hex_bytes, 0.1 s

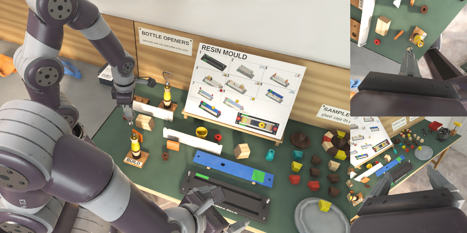R 134 622 293, 68 56 48, 60 -4 -80, 94. L -150 736 702, -1 100 1, -2 1 -100, 2. Base. Camera 961, 2 73 68, 100 -2 0

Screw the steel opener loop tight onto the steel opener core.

8008008008008008000007F088180980C7FD7B3FFF800800800
